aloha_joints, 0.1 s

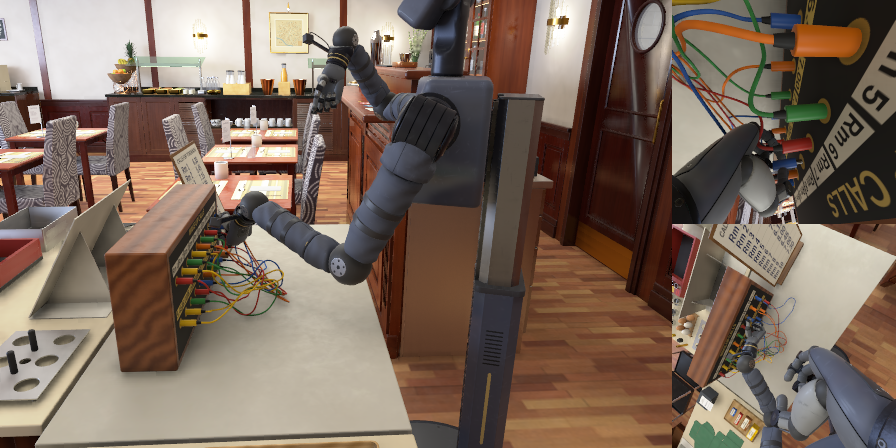R joints 79 56 -38 124 -70 96 -31, 394 -131 521, -1 91 -41, 32 -38 -87, 11, tips 17 29 106, 17 66 108, 6 43 74, -10 41 66, -21 39 59. L joints 22 -2 -23 86 21 -55 173, 650 -24 184, 84 -54 1, 6 12 99, 1, tips 15 -35 106, 19 -57 108, 6 -45 62, -10 -43 56, -22 -42 51. Torso joints 790. Camera -26 1197 635, 25 -92 -31, -96 -26 1
[0.387, -0.036, -0.403, 1.503, 0.370, -0.957, 3.015, 0.01, 0.015, -0.035, 0.106, 0.019, -0.057, 0.108, 0.006, -0.045, 0.062, -0.010, -0.043, 0.056, -0.022, -0.042, 0.051, 1.381, 0.978, -0.669, 2.165, -1.218, 1.679, -0.535, 0.11, 0.017, 0.029, 0.106, 0.017, 0.066, 0.108, 0.006, 0.043, 0.074, -0.010, 0.041, 0.066, -0.021, 0.039, 0.059, 0.790]

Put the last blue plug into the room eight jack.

[0.425, -0.045, -0.396, 1.446, 0.379, -0.945, 3.003, 0.01, 0.020, -0.053, 0.095, 0.023, -0.039, 0.096, 0.006, -0.044, 0.062, -0.011, -0.043, 0.055, -0.021, -0.041, 0.051, 1.378, 0.972, -0.675, 2.151, -1.226, 1.681, -0.544, 0.11, 0.017, 0.029, 0.106, 0.017, 0.066, 0.108, 0.006, 0.044, 0.074, -0.010, 0.041, 0.066, -0.021, 0.039, 0.059, 0.790]
